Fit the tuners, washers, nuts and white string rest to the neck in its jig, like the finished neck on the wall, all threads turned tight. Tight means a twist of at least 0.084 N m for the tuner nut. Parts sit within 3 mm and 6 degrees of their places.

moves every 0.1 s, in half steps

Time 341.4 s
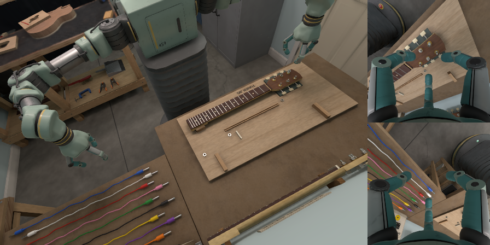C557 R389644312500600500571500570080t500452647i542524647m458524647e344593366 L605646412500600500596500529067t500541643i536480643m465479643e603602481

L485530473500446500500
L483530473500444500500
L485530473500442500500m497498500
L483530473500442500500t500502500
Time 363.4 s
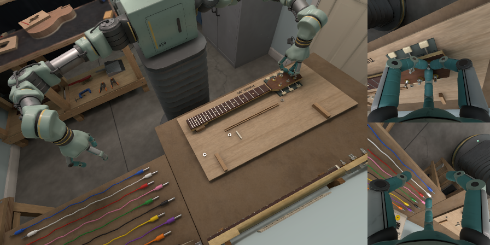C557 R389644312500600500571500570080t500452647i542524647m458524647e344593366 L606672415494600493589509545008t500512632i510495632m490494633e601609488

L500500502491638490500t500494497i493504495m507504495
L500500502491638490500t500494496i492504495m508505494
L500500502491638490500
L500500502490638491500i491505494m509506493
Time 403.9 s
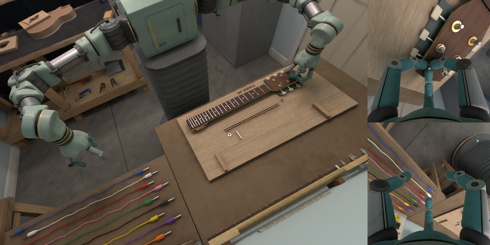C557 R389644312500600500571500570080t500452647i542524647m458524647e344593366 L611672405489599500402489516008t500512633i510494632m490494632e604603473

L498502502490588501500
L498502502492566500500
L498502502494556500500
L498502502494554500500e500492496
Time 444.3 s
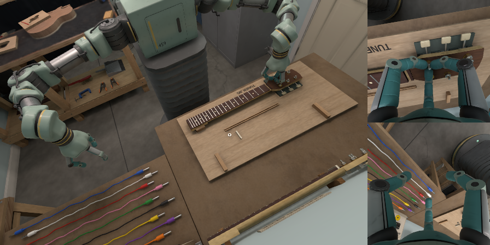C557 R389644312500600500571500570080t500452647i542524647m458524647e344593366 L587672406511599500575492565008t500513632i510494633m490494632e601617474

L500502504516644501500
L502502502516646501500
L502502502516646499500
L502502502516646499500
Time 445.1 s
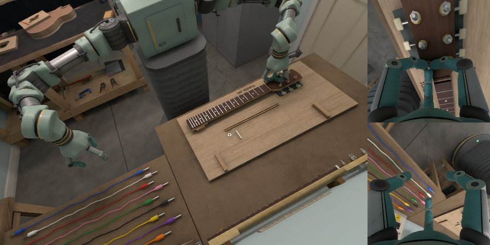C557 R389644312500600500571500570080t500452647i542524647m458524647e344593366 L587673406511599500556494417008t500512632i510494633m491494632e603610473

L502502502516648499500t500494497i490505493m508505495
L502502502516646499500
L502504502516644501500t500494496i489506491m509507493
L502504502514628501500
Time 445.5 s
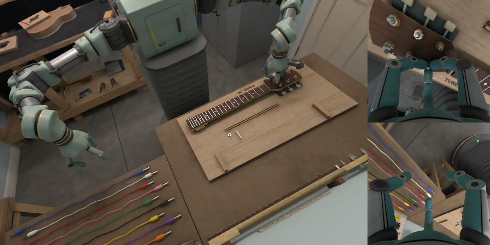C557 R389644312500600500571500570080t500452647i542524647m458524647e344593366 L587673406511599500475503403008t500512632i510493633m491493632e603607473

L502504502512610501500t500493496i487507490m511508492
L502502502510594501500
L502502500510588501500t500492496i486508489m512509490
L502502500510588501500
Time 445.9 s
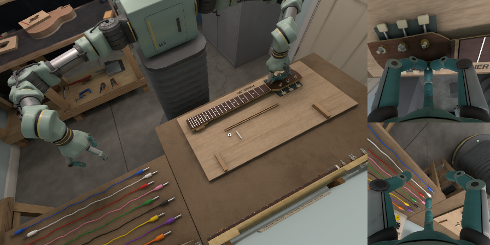C557 R389644312500600500571500570080t500452647i542524647m458524647e344593366 L587673406511599500425508434008t500512631i510493633m490494632e603605473

L500502500510588499500t500491495i485509488m514509489
L500504502508588498500i485510487m515509488
L500504502508588500500t500490494i484510486m516509487
L500504502510588501500i484511485m517510485
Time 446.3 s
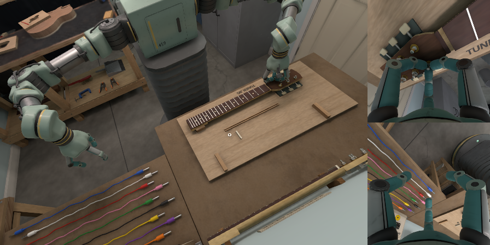C557 R389644312500600500571500570080t500452647i542524647m458524647e344593366 L587672406511599499403511479008t500512632i510493633m490494633e603604473

L500504502510582501500
L500504502508560500500t500489493i483512484m519510484
L500504502504534500500t500488492m520510482
Lt500487491i483514483
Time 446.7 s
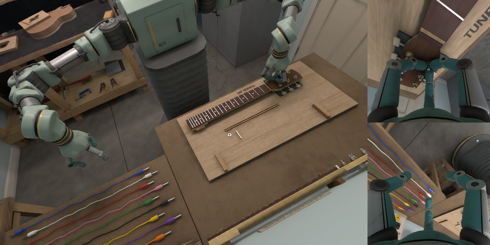C557 R389644312500600500571500570080t500452647i542524647m458524647e344593366 L587672406511599500402511516009t500512632i509492633m488495633e604603472

hold
hold
L500502502t500493496i491508492m512505492
L500496502t500499500i499500500m501500500
L500486502t500502500i501499500m499499500
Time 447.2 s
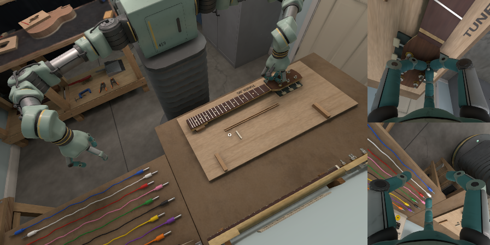C557 R389644312500600500571500570080t500452647i542524647m458524647e344593366 L587672406511599500402511517009t500512632i509491633m488495633e604603472

L502476502500502502500t500501500i501500500m499500500
L502466502499502512500t500502500i502499500m498499500
L500466502501500522500t500504500i505499500m497497500
L489470489499490522500
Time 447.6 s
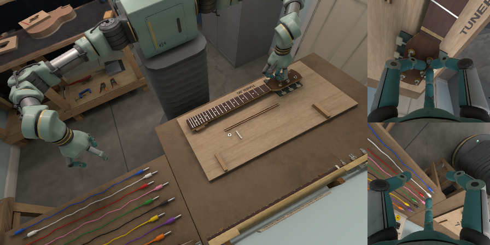C557 R389644312500600500571500570080t500452647i542524647m458524647e344593366 L587668406506600500402505518013t500515633i511491633m486494633e604601474

L473476471499474512500i504500499m499498499
L449486445500452504500
L428492424500434500500i501501500
L414498411500422500500e490524381
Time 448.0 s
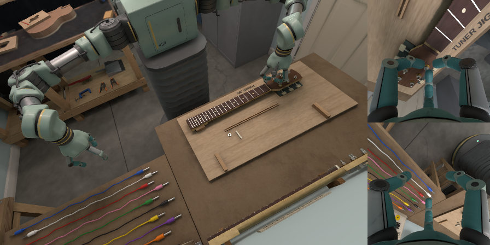C557 R389644312500600500571500570080t500452647i542524647m458524647e344593366 L580665398500600500400500495018t500517632i514491632m485492633e604603465

L409498407500418500500e482526375
L409498407500416500500e473528370
L411498407498416500500
L411500409498416500500
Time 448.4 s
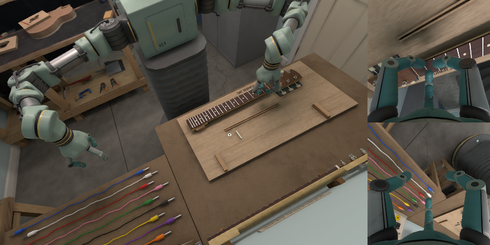C557 R389644312500600500571500570080t500452647i542524647m458524647e344593366 L565665382500600500414500448018t500517632i514491633m485492632e600607443

L411500409498418500500
L411500409500418500500
L411498409500418500500
L411498409500416500500
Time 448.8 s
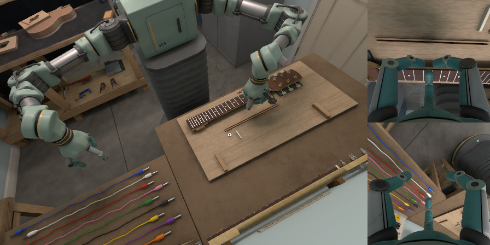C557 R389644312500600500571500570080t500452647i542524647m458524647e344593366 L549666366500600500448500414018t500517632i514491633m485492632e590612423

L411498409498416500500
L413498407498416500500e417508400
L413500409498418500500e413498403
L420506416500422500500e414494413
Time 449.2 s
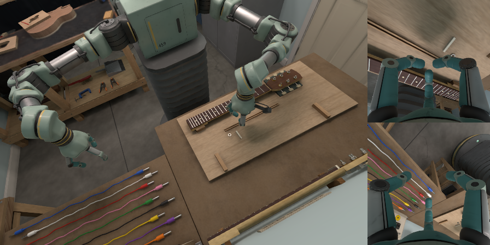C557 R389644312500600500571500570080t500452647i542524647m458524647e344593366 L534666350500600500495500400018t500517632i514491633m485492632e576614406

L428516426498430500500e420498428
L451526449498444500500
L471532472498462500500
L490524491498478500500
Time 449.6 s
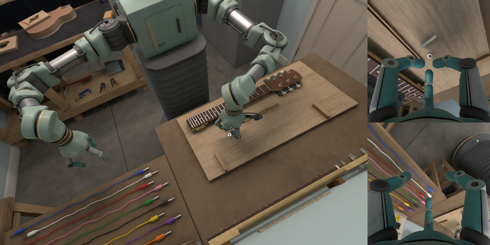C557 R389644312500600500571500570080t500452647i542524647m458524647e344593366 L524670339500600500531500405018t500517632i514491633m485492632e565615397

hold
hold
hold
hold
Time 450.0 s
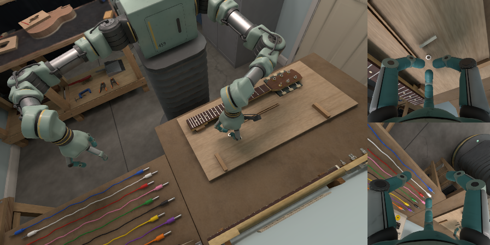C557 R389644312500600500571500570080t500452647i542524647m458524647e344593366 L523672339500600500535500406018t500517632i514491633m485492632e565617397

hold
hold
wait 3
L504498504
hold
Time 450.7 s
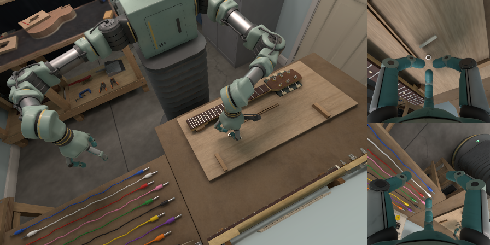C557 R389644312500600500571500570080t500452647i542524647m458524647e344593366 L524672339500600500535500406018t500517632i514491633m485492632e565617397

hold
hold
L502512504500504500500
L502526504500508500500
L502540504e492518500
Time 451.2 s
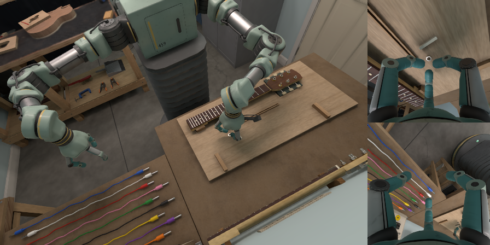C557 R389644312500600500571500570080t500452647i542524647m458524647e344593366 L524674339500600500533500406018t500517632i514491633m485492632e565618397

L502542502e494512500
L502536502e492512498
L500528502e494510500
L500516504
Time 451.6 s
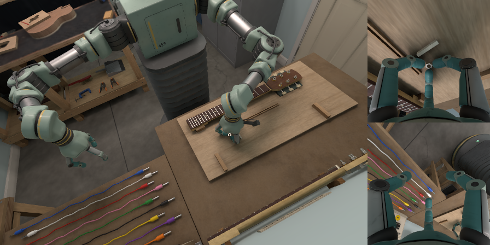C557 R389644312500600500571500570080t500452647i542524647m458524647e344593366 L524680339500600500531500405018t500517632i514491633m485492632e564620397

Lt500496500i496503500m504502500
Lt500495500
Lm504502500
Lt500496500i496503500m504502500
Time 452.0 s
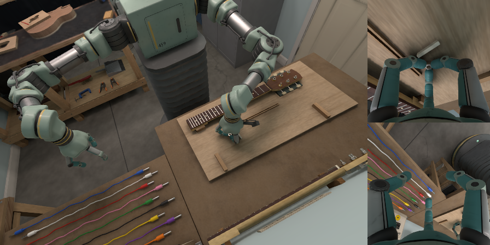C557 R389644312500600500571500570080t500452647i542524647m458524647e344593366 L524681339500600500531500405012t500513633i512493633m488494633e564620398

Lt500500499i498501499m502500499
Lt500499499i497502498m503501498
Li498501498m502501498
Lt500499500i499500500m500501500
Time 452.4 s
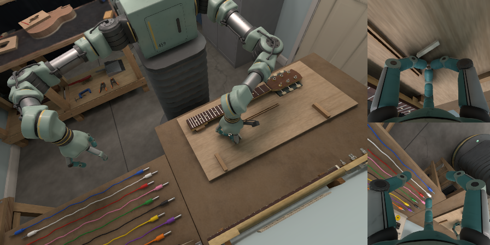C557 R389644312500600500571500570080t500452647i542524647m458524647e344593366 L524681339500600500531500405010t500513632i511494632m489494632e564620397

Lt500500501i501499501m499500501
Lt500502501i502499501m497499501
Lt500504501i504498501m496498501
hold
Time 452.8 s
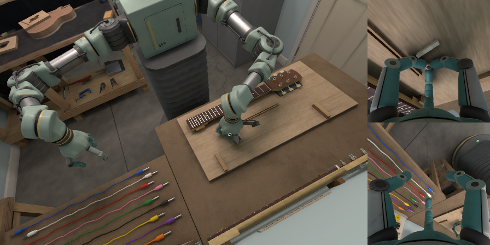C557 R389644312500600500571500570080t500452647i542524647m458524647e344593366 L524681339500600500531500405013t500514633i512493632m487493632e564620397

hold
Lt500503501i503498501m497498501
Lt500496500i497502500m503501500
Lt500495500i496502500m504502500
hold
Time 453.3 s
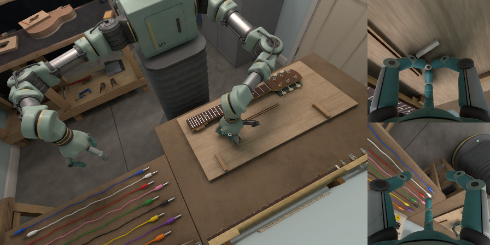C557 R389644312500600500571500570080t500452647i542524647m458524647e344593366 L524681339500600500531500405012t500513633i513493633m488493633e564620397

Lt500495500i496502500m504502500
Lt500499499i498501498m502501498
Li497501498
Lm502502497
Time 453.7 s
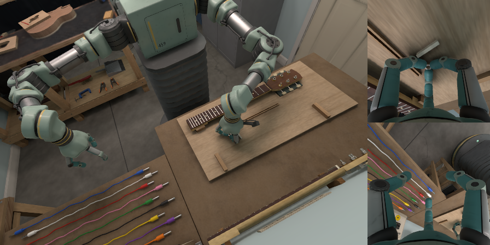C557 R389644312500600500571500570080t500452647i542524647m458524647e344593366 L524681339500600500531500405010t500512632i512493632m488493632e564620397

hold
Li498501499m502501499
hold
hold
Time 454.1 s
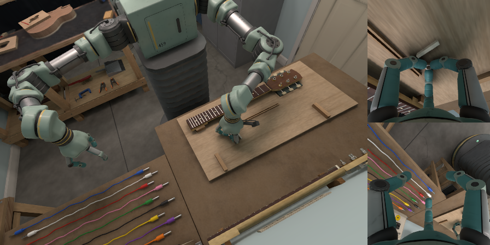C557 R389644312500600500571500570080t500452647i542524647m458524647e344593366 L524681339500600500531500405010t500512632i511493632m488493632e564620398

L500494502
L502484502500498500500
L502462504500490500500
L508438508500476500500
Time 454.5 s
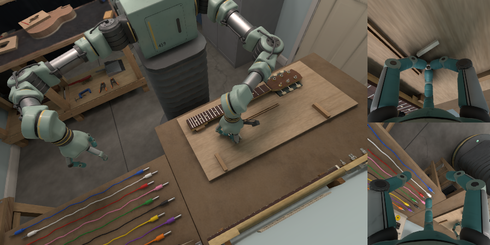C557 R389644312500600500571500570080t500452647i542524647m458524647e344593366 L524680339500600500533500405010t500512632i512493632m488493632e564619397

L525426523500450500500
L546426542500426500500
L567442560500410502500
L581460570500404502500e571492564
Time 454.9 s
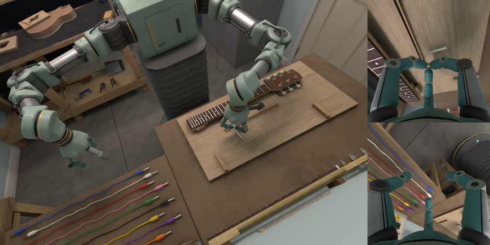C557 R389644312500600500571500570080t500452647i542524647m458524647e344593366 L530668344500600500564499424010t500512632i512493632m488493632e572614402

L586480577502402502500
L588488577502402500500
L588494577502402500500
L588494577500404498500e558506585
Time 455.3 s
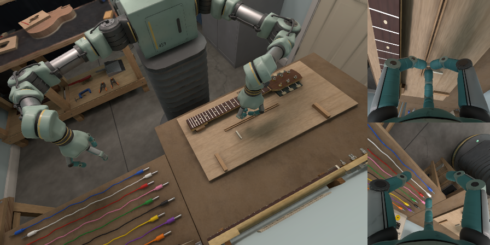C557 R389644312500600500571500570080t500452647i542524647m458524647e344593366 L545665357500600500596500471010t500512632i512493632m488493632e584616415

L588496579500404500500e554506589
L588496579500404500500
L588498579502402500500
L588498577502402500500e537504590
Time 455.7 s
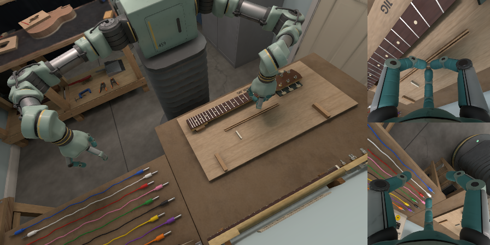C557 R389644312500600500571500570080t500452647i542524647m458524647e344593366 L560665370500600500596500528010t500512632i512493632m488493632e593617431

L588496577502402500500e535496592
L588496577500402500500
L588496579500404500500
L588496577500404500500
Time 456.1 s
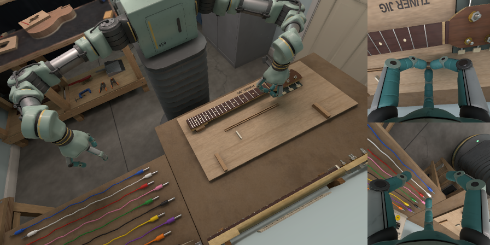C557 R389644312500600500571500570080t500452647i542524647m458524647e344593366 L575665382500600500565500576010t500512632i512493632m488493632e599617448

L584496574500408500500
L577498568502414498500
L561500553502432498500
L542502538502452498500
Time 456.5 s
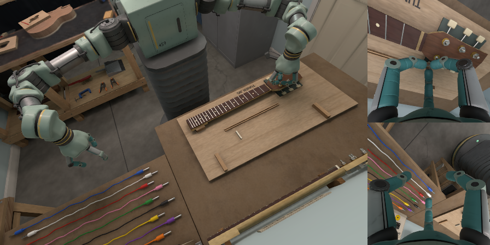C557 R389644312500600500571500570080t500452647i542524647m458524647e344593366 L589664394500600500519500598010t500512632i512493632m488493632e601616462

L523502521500474500500
hold
hold
hold
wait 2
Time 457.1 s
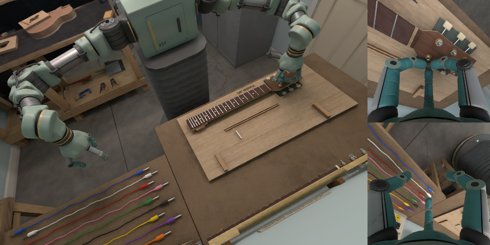C557 R389644312500600500571500570080t500452647i542524647m458524647e344593366 L592665396500600501508500600010t500512632i512493632m488493632e601616465

hold
hold
hold
L498500500
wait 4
L498502504
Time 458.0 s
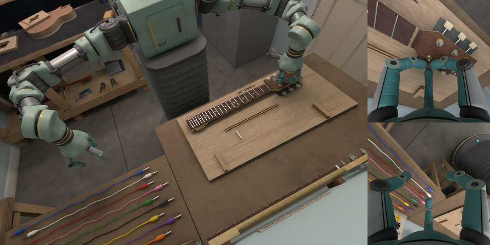C557 R389644312500600500571500570080t500452647i542524647m458524647e344593366 L592665396500600501508500600010t500512632i512493632m488493632e601617465

L496506504498500500500
L496510504
L498512504
L500512504
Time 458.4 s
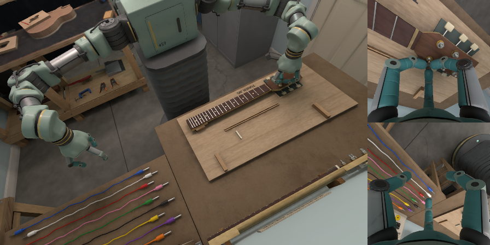C557 R389644312500600500571500570080t500452647i542524647m458524647e344593366 L591667396500600500508500600010t500512632i512493632m488493632e601618466

L500510502
L500508500
L500508500
L500508502
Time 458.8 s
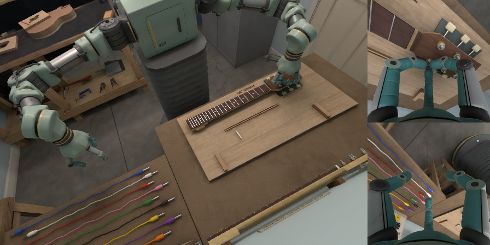C557 R389644312500600500571500570080t500452647i542524647m458524647e344593366 L591669396500600500508500600010t500512632i512493632m488493632e601619466

L500508504
L500506504
L500506502
L500506502
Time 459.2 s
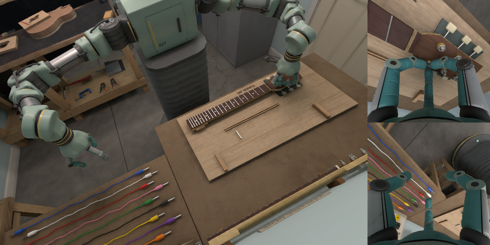C557 R389644312500600500571500570080t500452647i542524647m458524647e344593366 L591671396500600500508500600010t500512632i512493632m488493632e601619466

L500506502
L500504502
L500502502
hold
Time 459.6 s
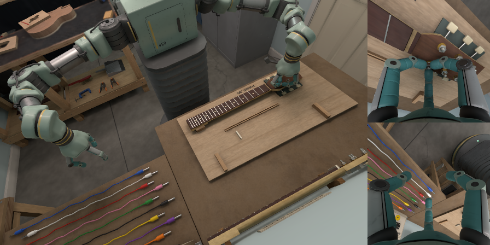C557 R389644312500600500571500570080t500452647i542524647m458524647e344593366 L591672396500600500508500600010t500512632i512493632m488493632e600620466

hold
L498500502i498501499
Lt500498499
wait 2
L500500502500548500500t500497498i497502498m504503498
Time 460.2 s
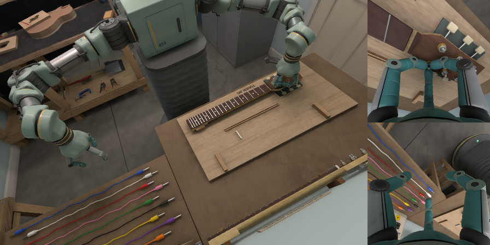C557 R389644312500600500571500570080t500452647i542524647m458524647e344593366 L591672396500600500508500600009t500512632i510494631m489493632e600620466

L500500500502596500500
L500500500502636498500
L500500500502646498500
L498500500502650500500m504502498
